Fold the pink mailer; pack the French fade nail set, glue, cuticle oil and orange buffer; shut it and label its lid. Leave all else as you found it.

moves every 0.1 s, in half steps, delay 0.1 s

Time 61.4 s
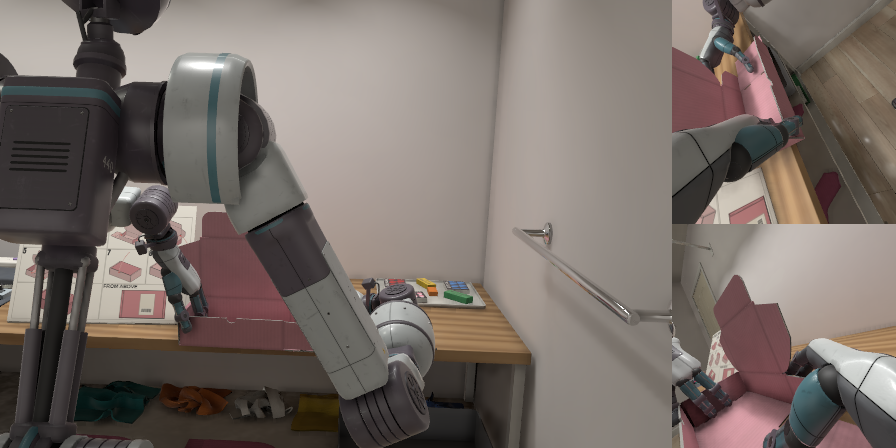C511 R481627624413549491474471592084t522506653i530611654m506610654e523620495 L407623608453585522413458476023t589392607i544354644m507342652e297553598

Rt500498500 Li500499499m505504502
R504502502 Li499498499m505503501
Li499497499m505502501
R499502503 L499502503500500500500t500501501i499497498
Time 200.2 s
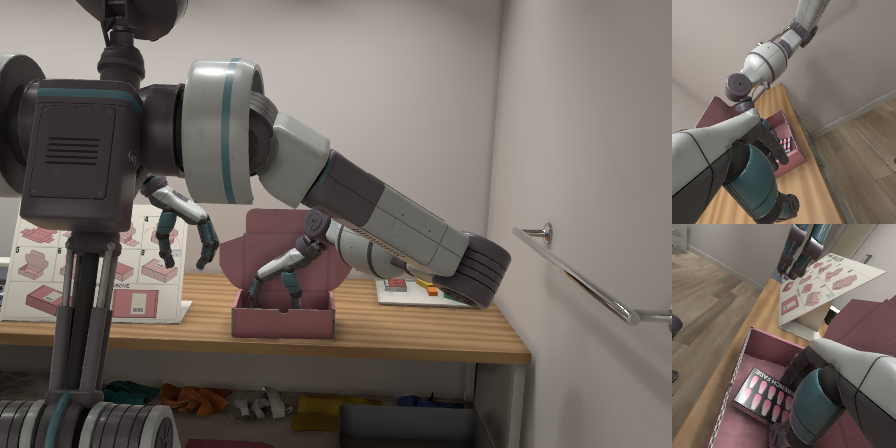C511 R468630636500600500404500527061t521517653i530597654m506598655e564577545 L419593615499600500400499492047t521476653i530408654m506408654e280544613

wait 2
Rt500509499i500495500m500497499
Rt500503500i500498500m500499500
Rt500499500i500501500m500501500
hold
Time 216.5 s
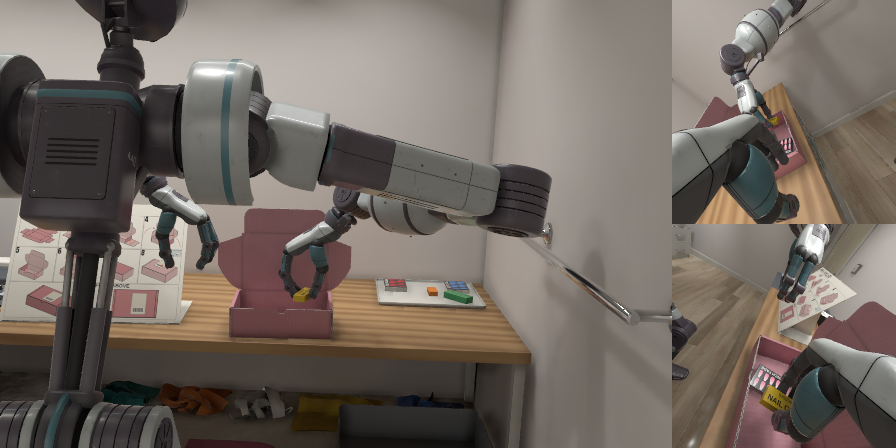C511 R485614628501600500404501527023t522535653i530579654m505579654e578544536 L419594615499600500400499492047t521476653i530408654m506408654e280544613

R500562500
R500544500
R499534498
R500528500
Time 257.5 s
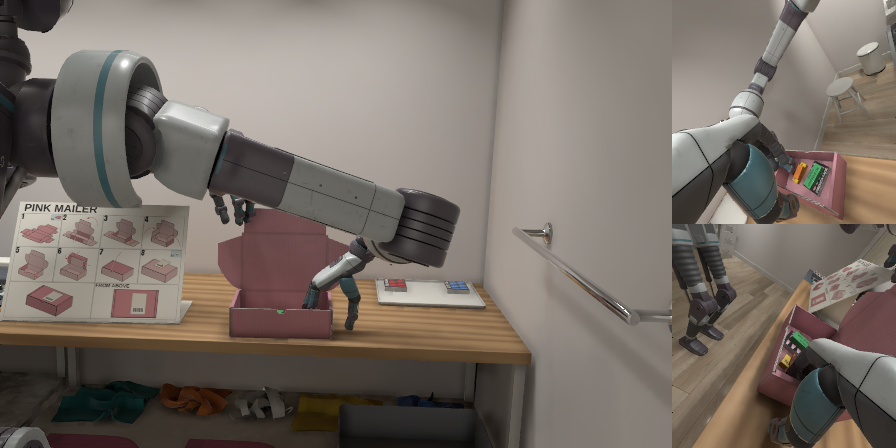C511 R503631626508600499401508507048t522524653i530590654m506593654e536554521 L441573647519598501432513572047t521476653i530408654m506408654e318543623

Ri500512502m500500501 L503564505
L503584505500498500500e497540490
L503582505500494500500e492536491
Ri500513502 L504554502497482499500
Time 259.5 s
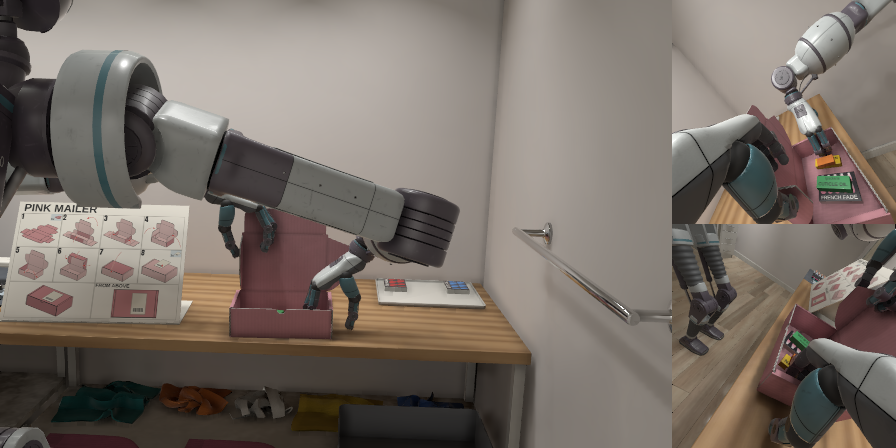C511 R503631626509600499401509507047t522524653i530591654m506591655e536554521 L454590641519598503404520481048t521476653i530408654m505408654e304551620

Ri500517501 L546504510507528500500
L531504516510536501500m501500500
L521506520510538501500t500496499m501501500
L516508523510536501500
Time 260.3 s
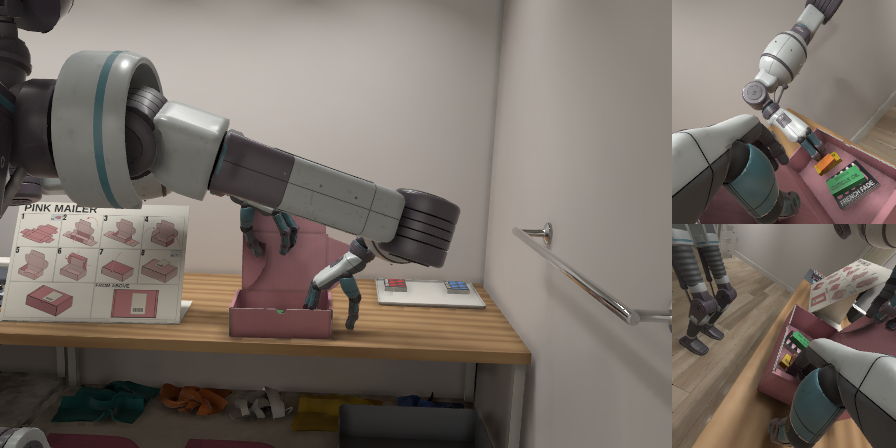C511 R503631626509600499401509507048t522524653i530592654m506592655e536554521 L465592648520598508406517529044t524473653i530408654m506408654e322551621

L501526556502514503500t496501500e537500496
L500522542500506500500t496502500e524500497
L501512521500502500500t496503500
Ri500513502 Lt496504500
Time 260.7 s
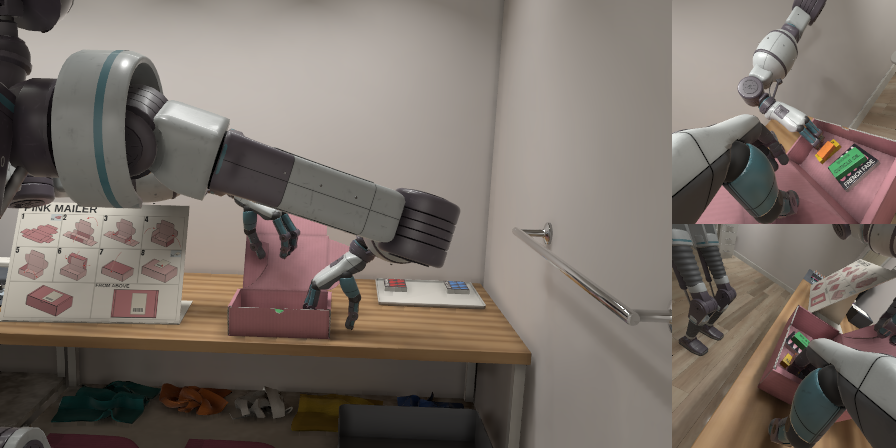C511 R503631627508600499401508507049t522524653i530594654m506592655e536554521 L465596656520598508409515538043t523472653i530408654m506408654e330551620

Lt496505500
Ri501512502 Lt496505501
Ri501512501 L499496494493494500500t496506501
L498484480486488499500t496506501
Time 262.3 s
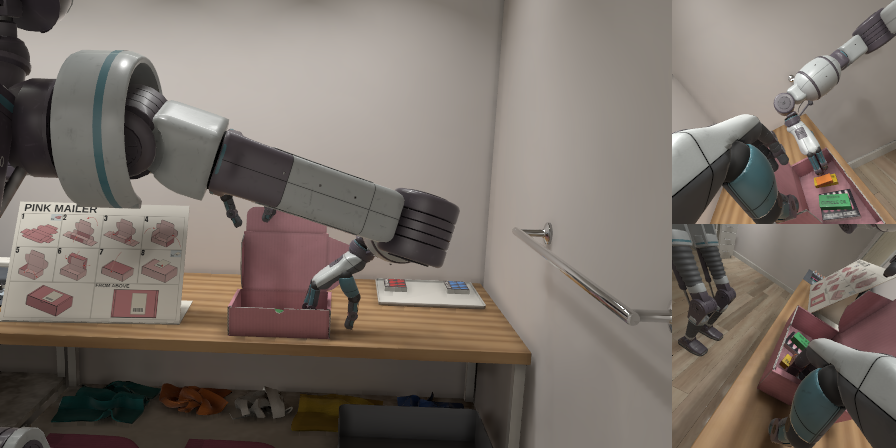C511 R503630627508600499401508508048t522524653i530593655m506592655e536554521 L453572645521597489402521500048t520476653i530408654m506408654e309542623

hold
hold
R499488498500502496500i501508501 L491514482503496512500
R499450498 L479528457507492524500
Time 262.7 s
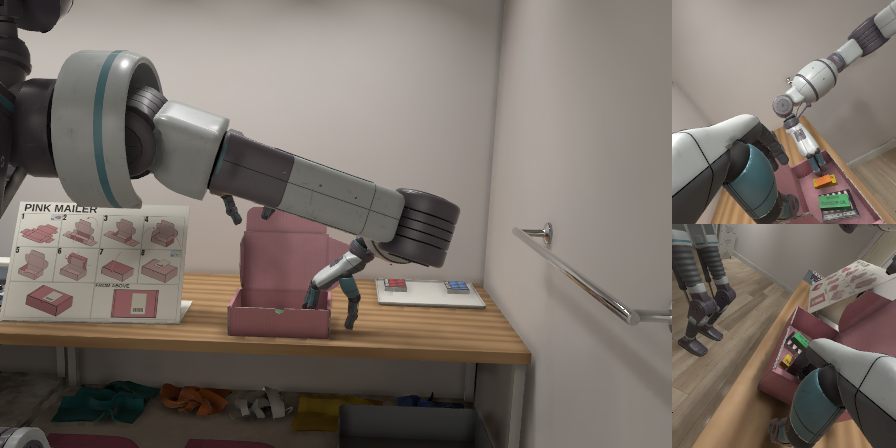C511 R503630626508600499401508508049t522524653i530593655m506592655e536554521 L452571644520597489402520502047t521476653i530408654m506408654e309541623

R498410501501504495500i500501500 L470534439510490532500
R497390499501502497500i500493499e516444495 L465540435510488532500
R499388505501496502500i499492499 L468562440510488529500
R502392515499486505500 L476586453507492524500e505494501
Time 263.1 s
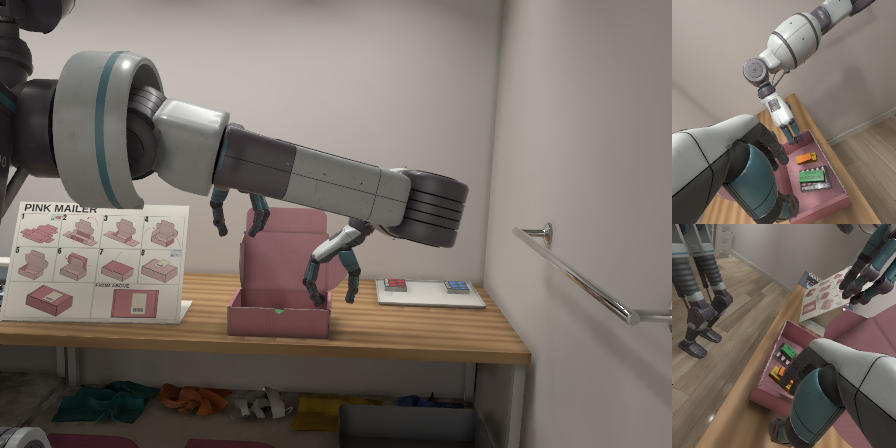C511 R502612626510599499401510509050t522524653i530595655m506592655e539546520 L445580632499600497400499494047t521476653i530408654m506408654e307533624

R507396524498478508500 L489602474502496515500e508522498
R511398530498470508500 L495608491e505544492
R512400532497466511500 L497612499e503558489
R509404534497464511500 L497608499500500500500e503558489
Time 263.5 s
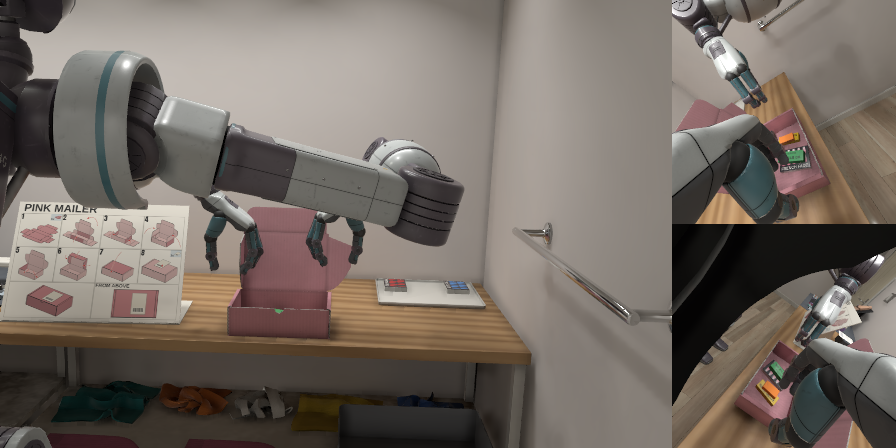C511 R504589631505600501400505492048t522524653i529592655m506592655e537545527 L442601627490599499401489491047t521476653i530408654m506408654e308536624

R506428536496464512500e470514590 L499606498e504558488
R503452540495466510500e471500590 L500596500
R500474539495470510500e471494580 L501572502
R497492537495472510500e477482566 L500552500
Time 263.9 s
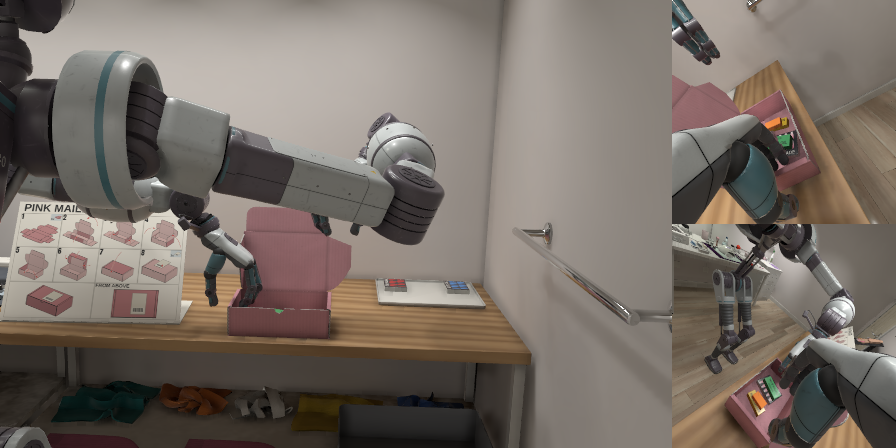C511 R505575639496600499406496468048t522524653i529592655m506592655e532548544 L442622627489599499401489491047t521476653i530408654m506408654e309548622

R496500533496476509500e487458552 L500536500502500499500
R497500530495478508500e491442543 L501534497
R499498526497480507500e493436542 L501530497
R499500526498480508500e490434541 L499530498
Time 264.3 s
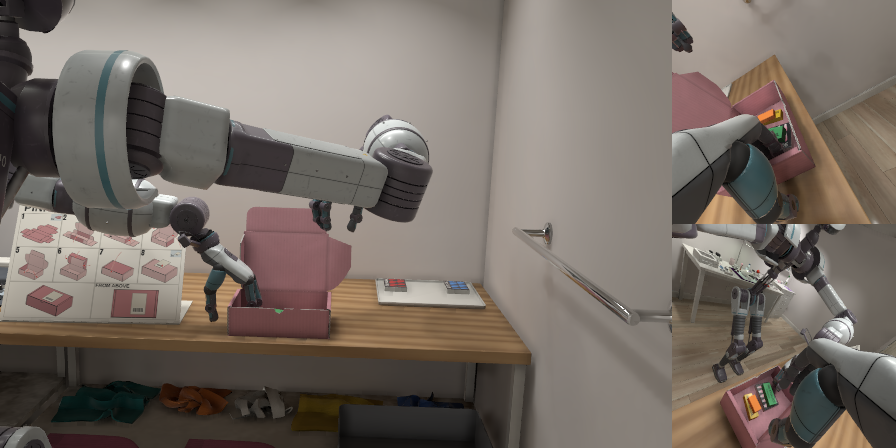C511 R504574645490599494413488452048t522524653i529592655m506592655e528540556 L442630627490599499401490491047t521476653i530408654m506408654e310553620

R498502527498482508500e486434543 L498524501
R498502527497482507500e481432546
R499506529497482507500e476432549 Li500497501
R500502528497482507500e471428553 Lm500499501
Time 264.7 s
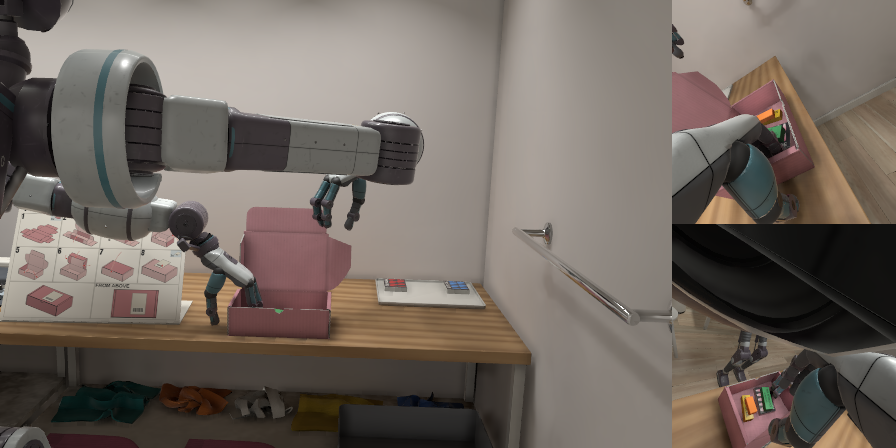C511 R503574650485598490422482440048t522524653i529592655m506592655e525526566 L443631627492600499401492491046t521476653i530411653m506409654e309555619

R499504526497482507500e465428550 Li500496502
R500502523499484505500e461428552 Lm500498501
R500502523498486504500e453430554 Li500495502
R503500517498490501500e464450541 Li501494502
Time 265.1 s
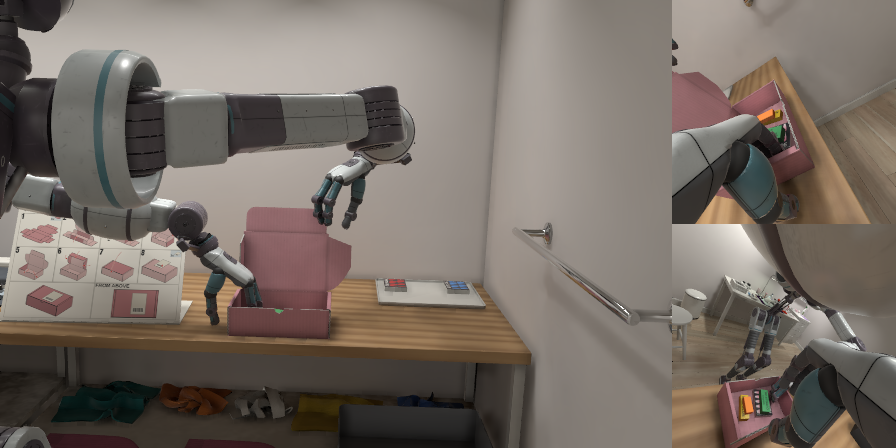C511 R503574655481597486431477432048t522524653i529592655m506592655e518511577 L443631627492600499401492491046t521476653i530411654m506409654e309555619

hold
R505504501 Li501493501
R504504500500500500500 Li500493501
hold
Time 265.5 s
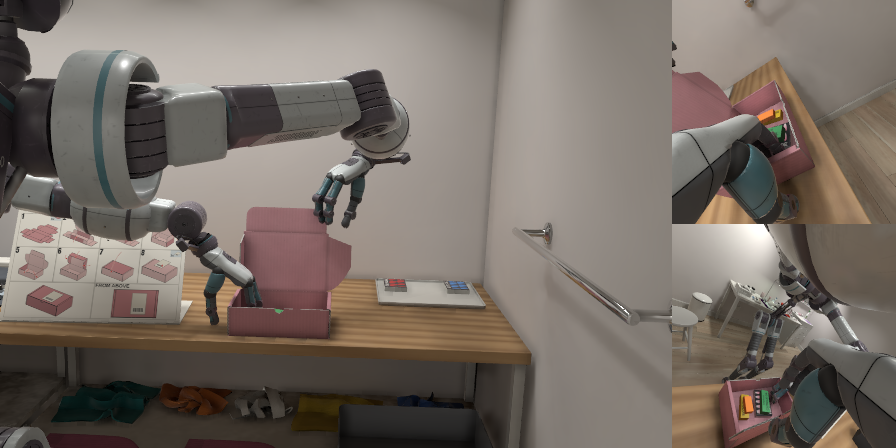C511 R503574657481597485433476430048t522524653i529592655m506592655e513505582 L443631627493600499401493491046t521476653i530410655m506408655e309555619

R502526499 Li500492501m499499500
R501560495
R502582492497502499500 Li500492501
R502584492497504499500 Li500492501
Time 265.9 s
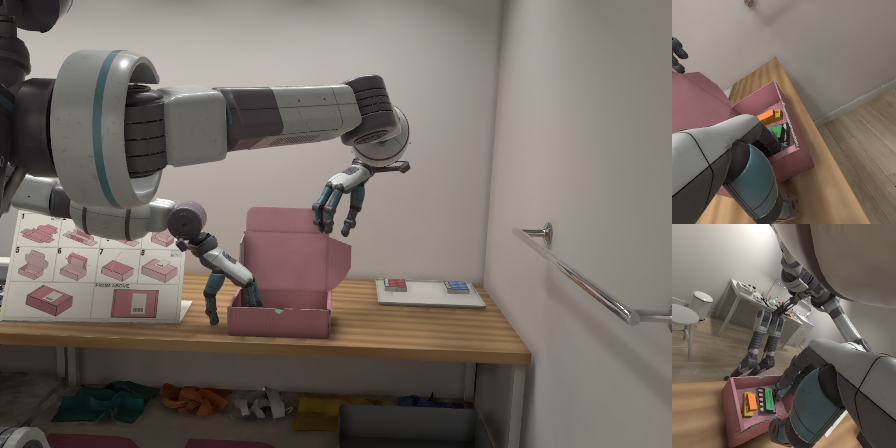C511 R503581655481597485433476430048t522524653i529592655m506592655e514508581 L442631627493600499401493491047t521476653i530410654m505408654e309555619

R500558493497516499500
R500526496496528498500 Li500491502m500499501
R499502498495536496500 Li500490502
R498498497494538494500 L497522499m501499501
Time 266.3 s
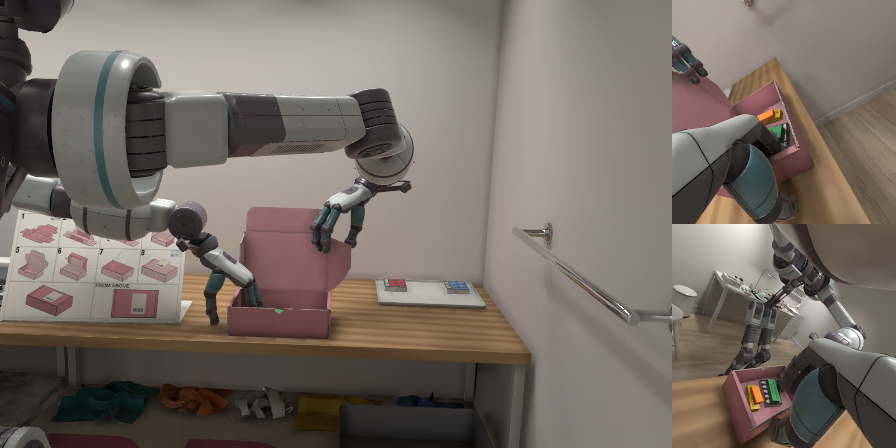C511 R503591654480597485424475441048t522524653i529592655m506592655e516514579 L443631627493600499401493491047t521476653i530410654m505408654e309555619

R495500496492538495500 Li500490501
R497500495492538495500e534510452 Li500489501
R496500493493538497500t500501501
R495500491495538496500
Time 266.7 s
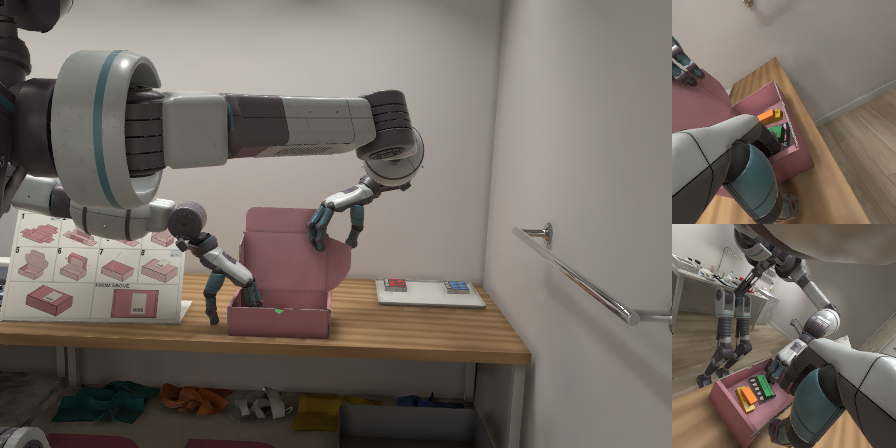C511 R501590652481597485409477465049t521523653i529592655m506592655e522514571 L442631627493600499401493491047t521476653i530410654m506408655e309555619

R492500491495538496500
R489500490493540497500t501503500e534508440 Li500488501
R488500491493540497500e532510441
R485502490492538495500t503504500 Li500488502
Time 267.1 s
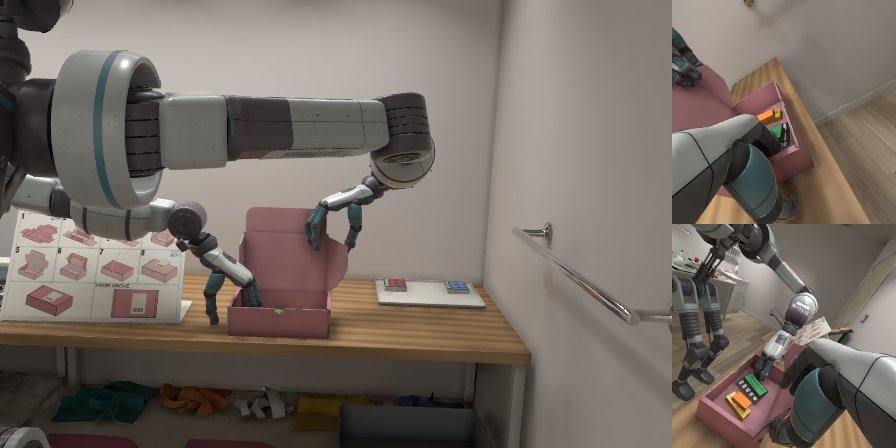C511 R499590650481597487402480493050t519522654i529592655m506591655e529515560 L442631627493600499401493491047t521476653i530410654m506408655e309555619

R478500490492538495500t504504500 Li500487502
R470500490493536497500t504504500
R458502493496524498500t504503499
R447502497t504504499 Li500486501
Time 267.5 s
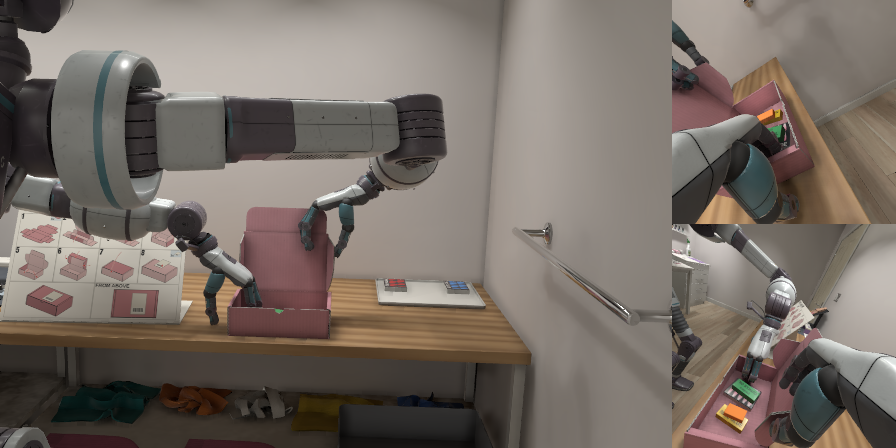C511 R494589648481597487403484519048t520524654i529592655m506591655e534515548 L442631627493600499401493491047t521476653i530410655m506408655e309555619

R447502504502492503500t504503499e495494515 Lm500501500
R457504510506476506500 Li501486501
R469506514509466506500
R479510515510464505500 Li501486501
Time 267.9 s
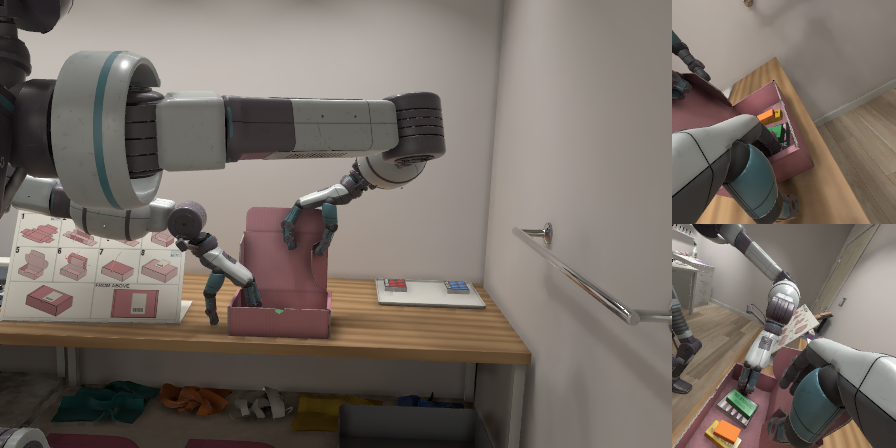C511 R484589648480597488402481509048t524524653i529592655m506592655e534515549 L442631627493600499401493491047t521476653i530409654m506408655e309555620

R484512519512462504500t499503500
R488512523512462504500 Li500485502
R492518526513464502500t498503500
R496524528515466502500t497502500e473504549
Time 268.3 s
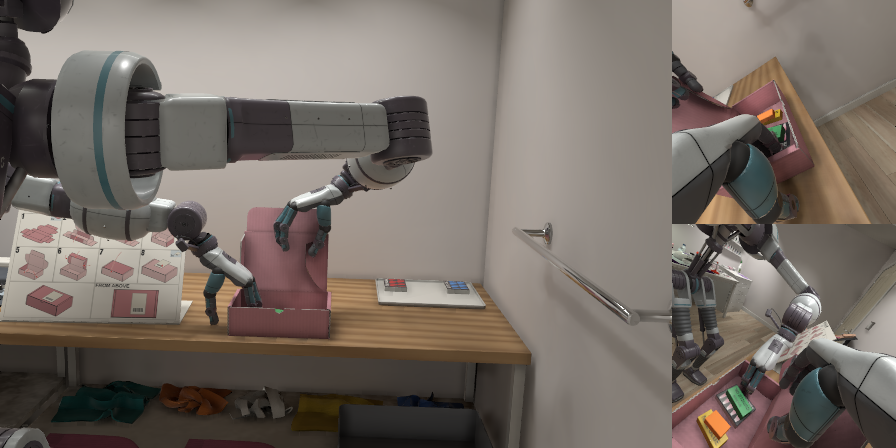C511 R480591652480598491404479481046t524525653i529592655m506592655e529516559 L442631627492600499401492491047t521476653i530409655m506408655e309555620

R500530535517472501500
R503532543516480500500t496500500
R504528533509488499500t496499500 Li501485501
Rt496497500
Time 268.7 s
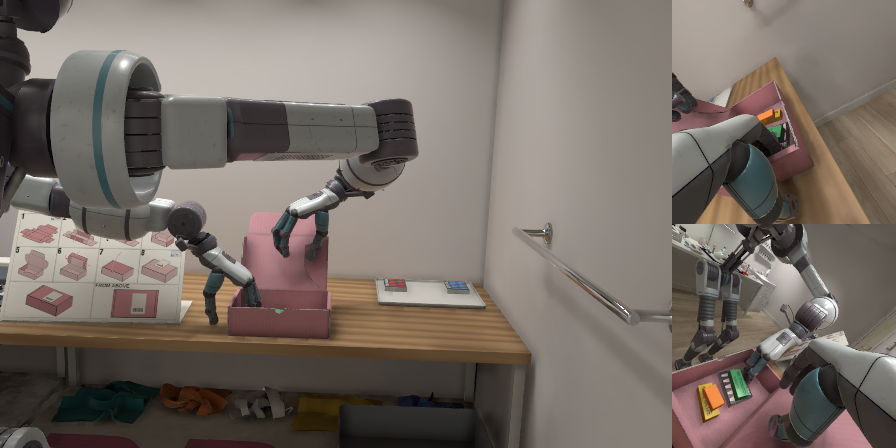C511 R480596659481598499409482462044t523528653i529592655m506592655e524518568 L442631627493600499401493491047t521476653i530409655m506408655e309555619

Rt496497500
Rt496496500
hold
R504496495496504500500t497496500 Li500485500
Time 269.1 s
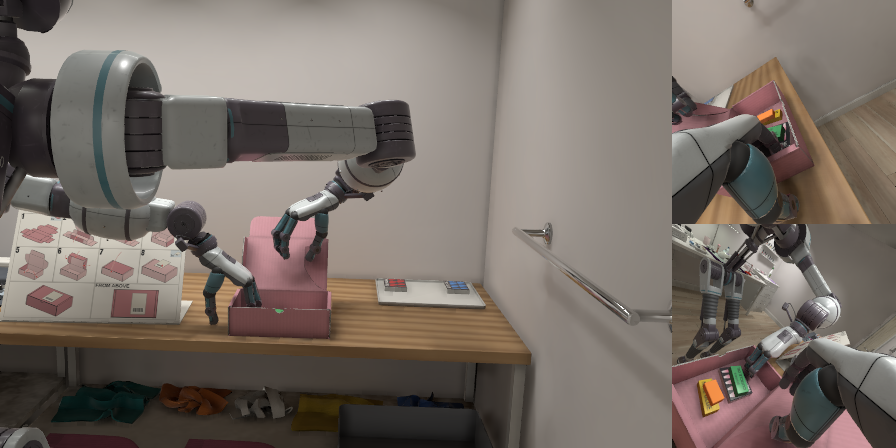C511 R479597659481598499409482462045t522527653i529592655m506592655e523518570 L442631627493600499401493491047t521476653i530408655m506408655e309555619

R506482480488512500500t497495500
R510472470484520500500
R513472467484526500500e527482451
R513476471487530498500 Lm500499500
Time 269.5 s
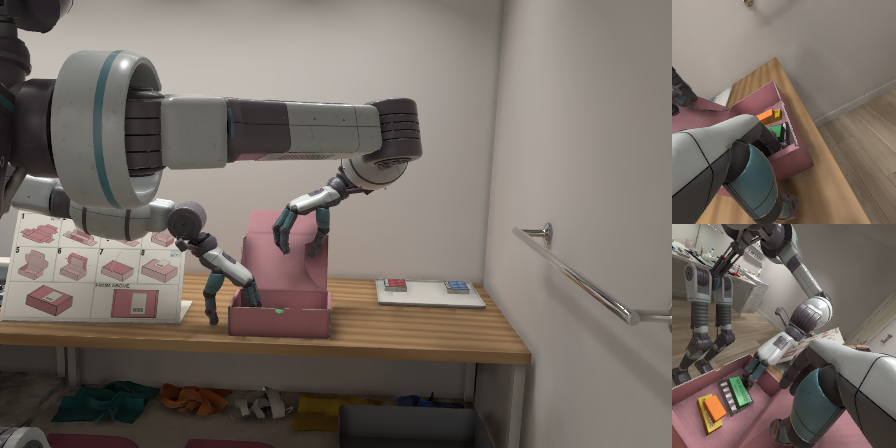C511 R480592654481598493406480473049t520523653i529592655m506592655e526517565 L442631627493600499401493491047t521476653i530408654m506409654e309555619

R515480479490532499500
R521478485490530499500t500500501 Li500485502
R527470491487528498500
R534454498485520498500t501502500
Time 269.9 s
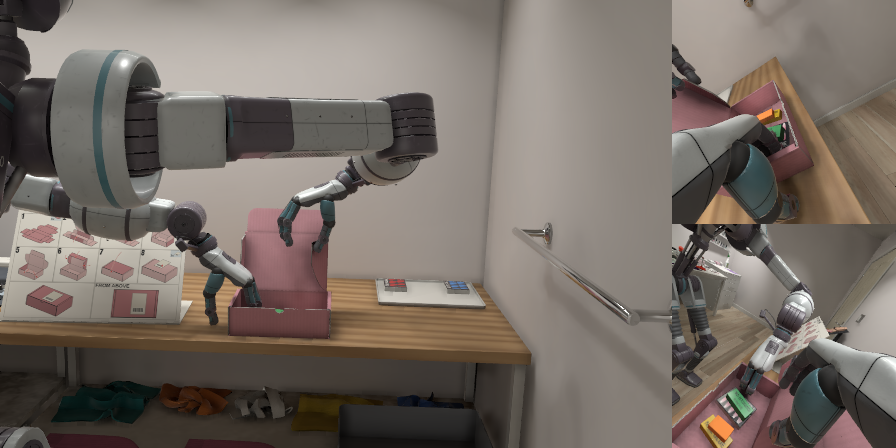C511 R484586649481598490402480496050t519521654i529592655m506592655e531515555 L442631627493600499401492491047t521476653i530408654m506408654e309555619

R539440507484510500500e497478507
R537438510489498502500t501502500 Li501485501
R527448510497488502500t501501500
R514468508499486503500
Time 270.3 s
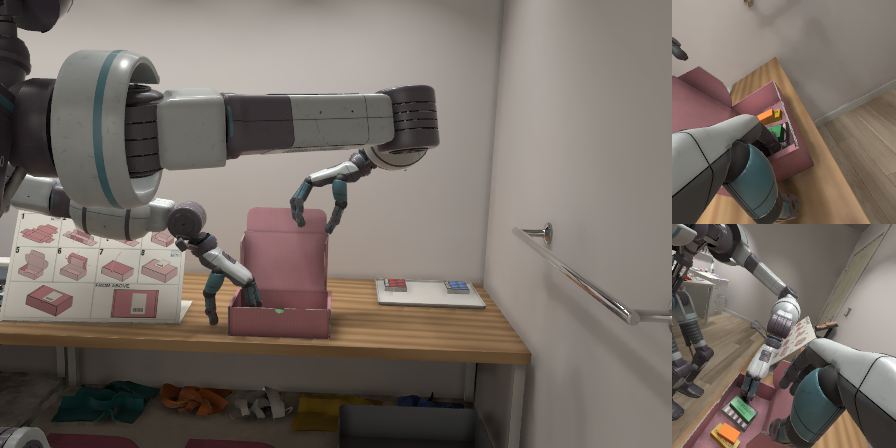C511 R491574649480596482402480503048t520523654i529592655m506592655e532511554 L442631627493600499401493491048t521476653i530408654m506408654e309555619

R508488505
hold
hold
hold
Li500486502
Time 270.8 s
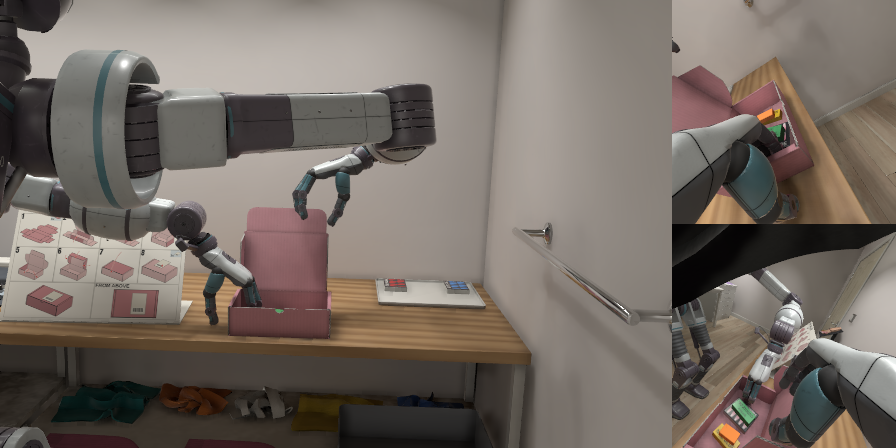C511 R492571650480596481402479498048t521524653i529592655m506592655e531510556 L442631627493600499401493491047t521476653i530408654m506408654e309555619

hold
R506506506
hold
R503506505
R502504503 Li501485501
hold
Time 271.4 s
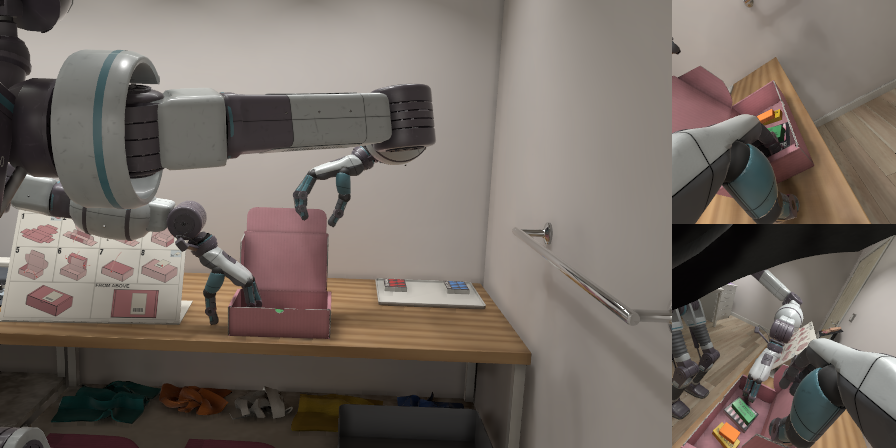C511 R492571650480596481402479498048t521524653i529592655m506592655e531510556 L442631627493600499401493491047t521476653i530409655m506408654e309555619

R502504503500502500500t500499500m500501500
R501502502504510502500t500496500i500504500m500504500
R498500501507522503500m500504500
R499498498510530505500
R499498498511534507500 Li500485500
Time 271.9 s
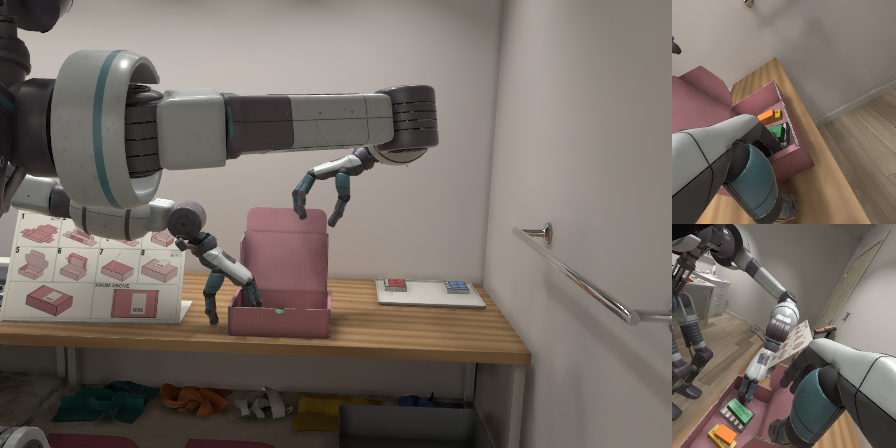C511 R491571650478596485402479505054t521521653i529595655m506595655e532511552 L442631627493600499401493491047t521476653i530408655m506408654e309555619

R497500499511536507500
R496500500511536507500e524506424
R495500499511536507500
R495500499513536506500
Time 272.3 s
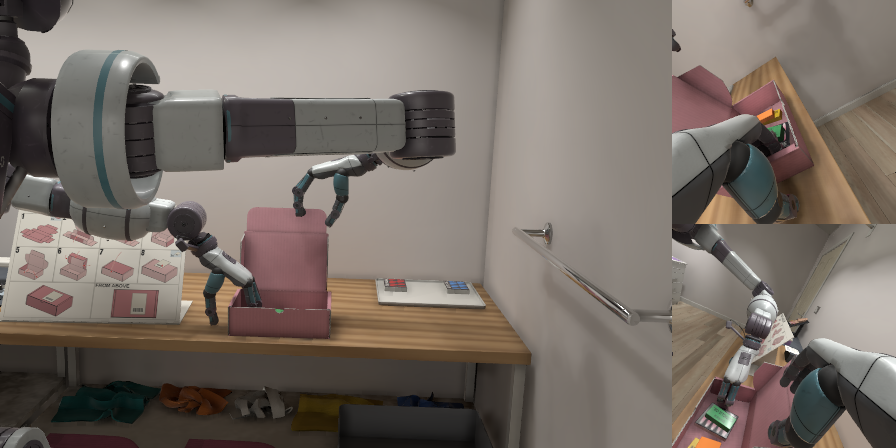C511 R490570650472596499407474527055t521520653i529596655m506596655e538513538 L442631627493600499401493491047t521476653i530408654m506408654e309555619

R495502499513536506500
R495500499511536507500 Lm500501500
R495502499511536507500 Li501486502
R495502499513536506500
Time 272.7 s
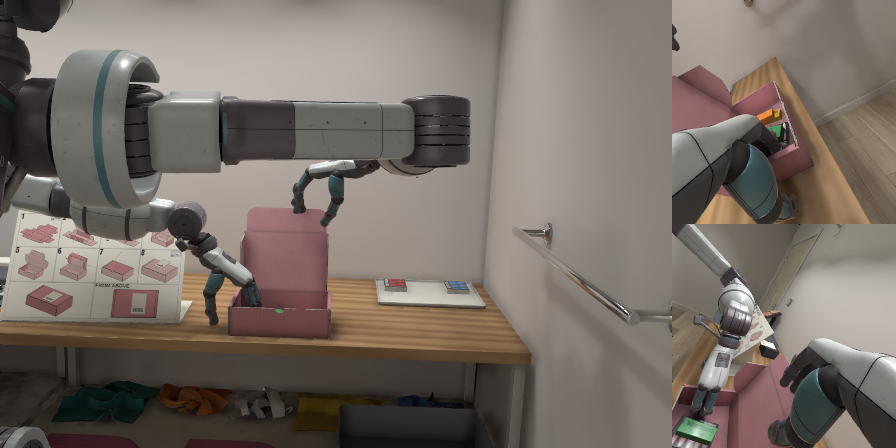C511 R488569650470594514418467547055t521520653i529596655m506596655e541515524 L442631627493600499401492491048t521476653i530408654m506408654e309555619

R495502499513536506500
R493500497511536507500
R492500498511536507500
R493502500513536506500
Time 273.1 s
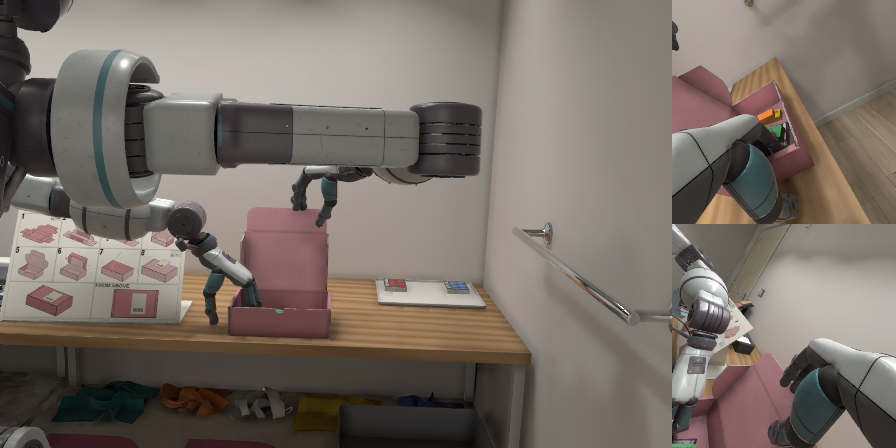C511 R486569650472591530434460564056t521520653i529596655m506596655e543518511 L442631627493600499401493491047t521476653i530408655m506409654e309555619

R493502500512536504500
R493502500510534505500
R496500500509528504500 Li500486501
R496502500507520503500
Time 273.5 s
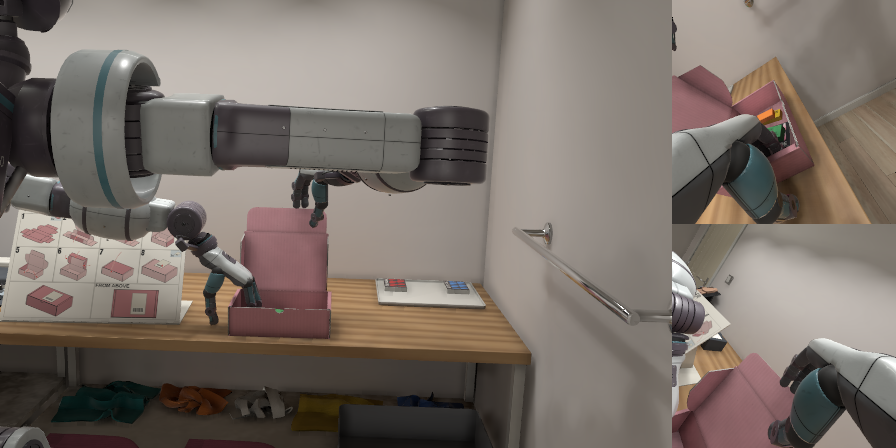C511 R484568650479588543454452575056t521520653i529596655m506596655e543519501 L442631627493600499401493491047t521476653i530408655m506409654e309555619

R497502502507514503500
R499504503507514503500 Li500486502
R498504501504514502500
R496504500504514502500
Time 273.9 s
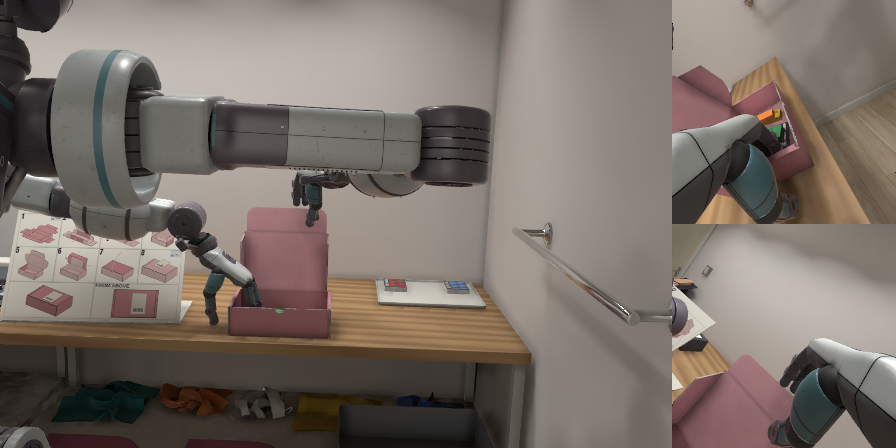C511 R483568650483585550465447577056t521520653i529596655m506596655e543519498 L442631627493600499401493491047t521476653i530408654m506409654e309555619

R497502502504516502500
R498504504504516502500
R499502503505516501500
R497502502507520503500 Li501485501m500499500
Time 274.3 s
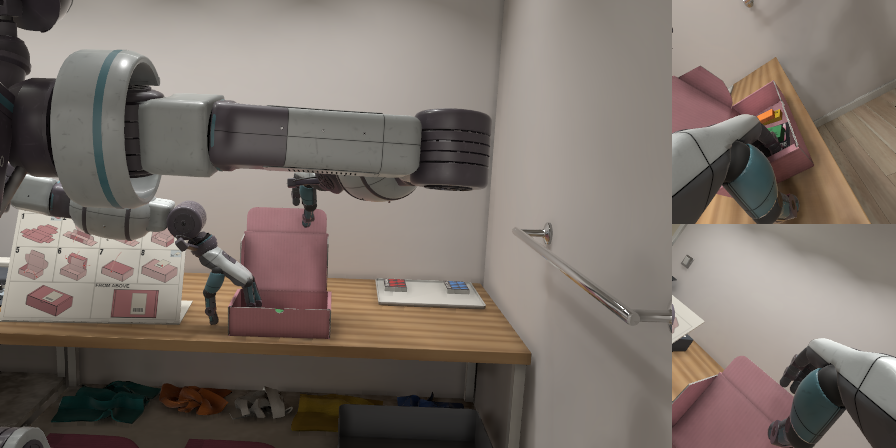C511 R482568650487583554474445579056t521520653i529596655m506596655e543521497 L442631627493600499401493491047t521476653i530408655m506409654e309555619

R495502503509526504500
R491502505512532504500
R492504510515532505500 Li501485500
R496508516521526504500
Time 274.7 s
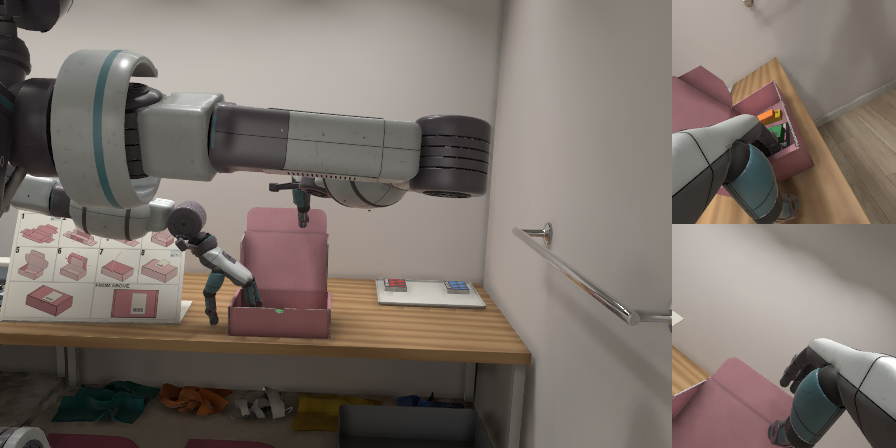C511 R481567650495579561490439579056t521520653i529596655m506596655e543523498 L442631627493600499401493491047t521476653i530409655m506408654e309555619

R500518528527514502500
R503528536532506502500 Li500486501
R503534540534502498500
R503536540534500498500e495496573
